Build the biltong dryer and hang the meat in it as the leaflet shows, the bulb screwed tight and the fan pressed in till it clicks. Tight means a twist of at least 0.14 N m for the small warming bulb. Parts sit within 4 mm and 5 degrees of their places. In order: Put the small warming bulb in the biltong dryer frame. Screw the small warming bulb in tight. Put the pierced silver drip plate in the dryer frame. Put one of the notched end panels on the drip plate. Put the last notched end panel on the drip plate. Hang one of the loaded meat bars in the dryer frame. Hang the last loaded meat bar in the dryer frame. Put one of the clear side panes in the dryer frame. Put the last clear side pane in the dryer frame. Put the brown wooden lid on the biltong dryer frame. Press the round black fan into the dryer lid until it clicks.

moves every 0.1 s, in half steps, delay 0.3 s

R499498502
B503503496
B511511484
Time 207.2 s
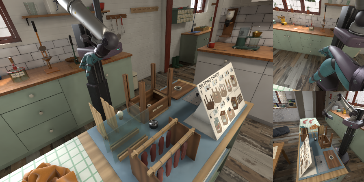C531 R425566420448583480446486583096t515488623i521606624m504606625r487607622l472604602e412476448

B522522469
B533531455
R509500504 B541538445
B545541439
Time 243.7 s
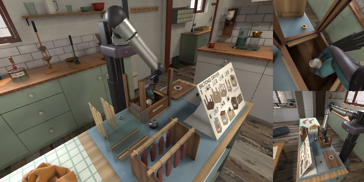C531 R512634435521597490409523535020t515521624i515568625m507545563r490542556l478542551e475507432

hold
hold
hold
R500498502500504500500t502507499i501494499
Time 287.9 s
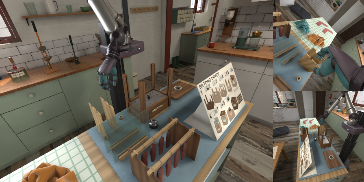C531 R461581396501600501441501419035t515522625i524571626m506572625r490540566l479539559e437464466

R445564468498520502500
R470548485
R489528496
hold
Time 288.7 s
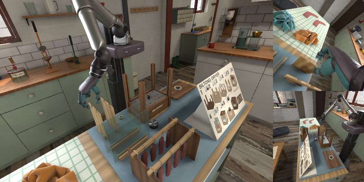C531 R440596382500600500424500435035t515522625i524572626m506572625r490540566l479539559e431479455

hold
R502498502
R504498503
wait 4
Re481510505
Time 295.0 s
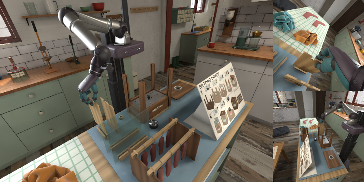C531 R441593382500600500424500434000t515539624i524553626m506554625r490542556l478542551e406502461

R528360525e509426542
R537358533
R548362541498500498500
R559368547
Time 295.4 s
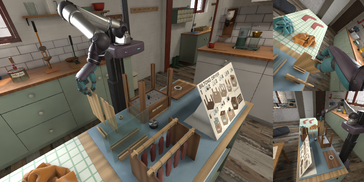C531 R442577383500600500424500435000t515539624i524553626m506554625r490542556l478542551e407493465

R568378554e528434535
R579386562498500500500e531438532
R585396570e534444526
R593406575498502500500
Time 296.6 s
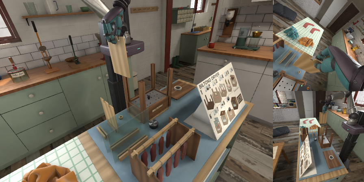C531 R477528411501600496423498436000t515539624i525553626m506554625r490543556l478542551e422463479

R618482593498502498500e598446523
R617488595e601450524
R617494595
R615500595498500498500
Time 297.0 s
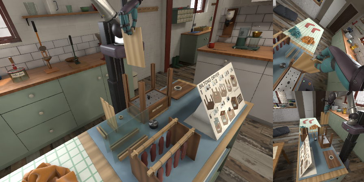C531 R495522425501600495423497436000t515539624i525552626m507554625r490543556l478542551e434457480

R614510593
R610520590498502500500
R598534580
R578546566t504518494m499492496
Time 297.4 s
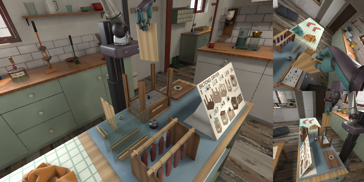C531 R514521440501600494423497437000t515539624i525552626m507554625r490543556l478542551e450449483

R551550545
R526546525500500498500
R508530512
R501516504
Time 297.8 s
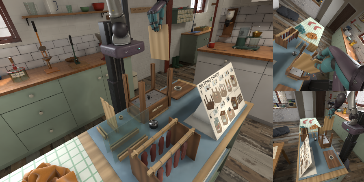C531 R530526453501600493422496438000t515539624i525552626m507554625r490543556l478542551e466449479

hold
hold
hold
hold
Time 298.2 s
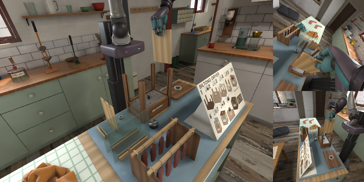C531 R534532456502600493422497438000t515539625i525553626m506554625r490543556l478542551e471451475

R496498501
hold
hold
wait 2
R494498501
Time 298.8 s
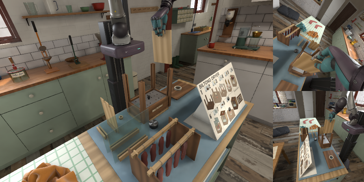C531 R534532456502600493422497438000t515539625i525553626m506554625r490543556l478542551e471451475

hold
hold
R494500501
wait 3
R498498500
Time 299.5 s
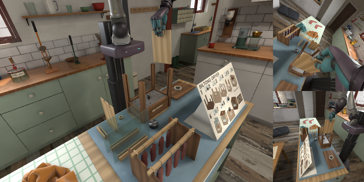C531 R534532456502600493422497438000t515539625i525553626m506554625r490543556l478542551e470451475

R496500499500502500500
R496502497
R496504497500504502500
R496506497498506502500
R496506499
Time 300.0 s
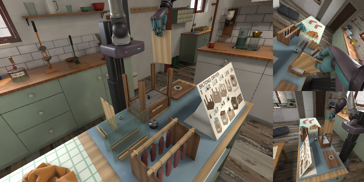C531 R533532456502600493422497438000t515539625i525553626m506554625r490543556l478542551e470451475

R496504499498506502500
R494504499
hold
hold
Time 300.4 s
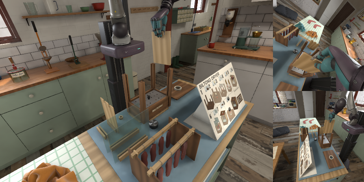C531 R533534455501600492420496440000t515539625i525553626m506554625r490543556l478542551e471451474

hold
hold
R498498502
hold
hold
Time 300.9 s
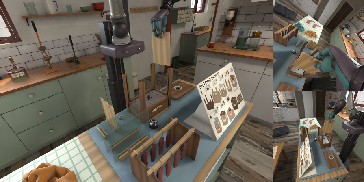C531 R533534455500600492419495441000t515539625i525553626m506554625r490543556l478542551e472452474

R498500502
Rt504518493i496489495
R497502504
R497504504
hold
R497504504500502500500
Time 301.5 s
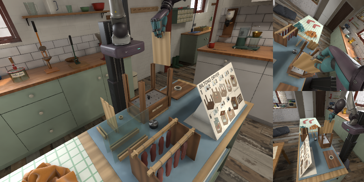C531 R533534455500600492419495441000t515539625i524553626m506554625r490543556l478542551e472452474

R498504502
R498506502
R498506502
R498506502
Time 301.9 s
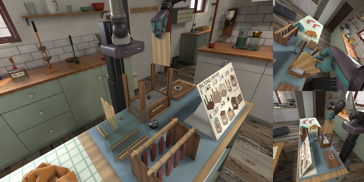C531 R533535455500600492419495441000t515539625i523553626m506554625r490543556l478542551e473452473

hold
hold
hold
hold
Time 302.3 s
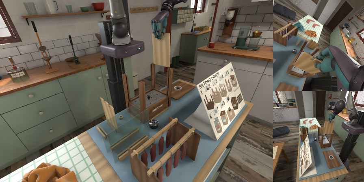C531 R533536455500600492419495442000t515539625i523553626m506554625r490543556l478542551e473452473

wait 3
R496496501
R496492501
R496488501
R498486502
R498486502
R498486502
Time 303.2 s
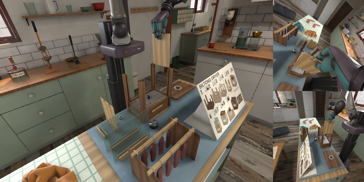C531 R533536455500600492419495442000t515539625i523553626m506554625r490543556l478542551e473452473

hold
R496494501500498498500
R496500501500496498500
R496502499498496498500
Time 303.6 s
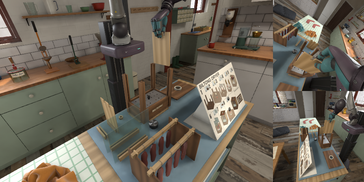C531 R533534455500600492419495442000t515539625i523553626m506554625r490543556l478542551e473452474

R498502502498494500500
R498502502
R498502502498496500500
R498502502498496498500
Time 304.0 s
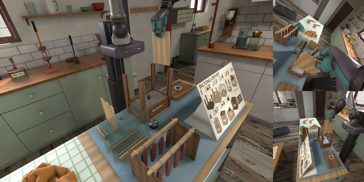C531 R533534455501600492420496441000t515539625i523553626m506554625r490543556l478542551e472451474

hold
hold
hold
hold
